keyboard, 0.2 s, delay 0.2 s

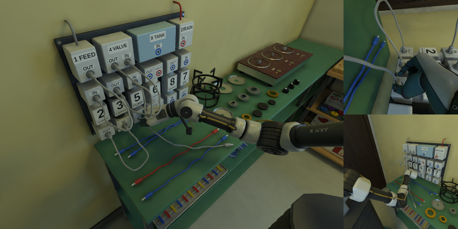R -111 583 595, -56 65 51, -76 -17 -63, 11, tips 18 27 124, 16 64 126, 7 44 65, -10 42 57, -22 41 52. Base. Camera 1481, 1 67 74, 100 -1 0

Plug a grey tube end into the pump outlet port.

> little -1 0 2
